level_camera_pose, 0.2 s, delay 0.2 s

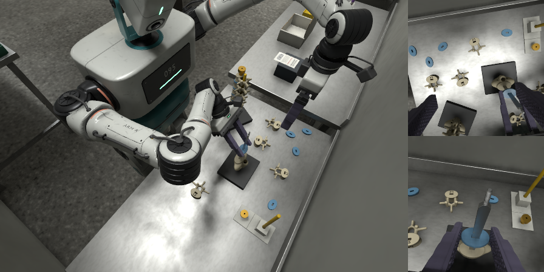R 163 689 363, 55 74 -39, -58 0 -82, 45. L 285 500 394, 0 100 0, -58 0 -82, 128. Base. Camera 873, 2 86 51, 100 -2 0
R541672341555574461442500418045 L571625349500600500442500418128 B500500500

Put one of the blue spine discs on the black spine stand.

R541688341555574461442500418040 L571625348
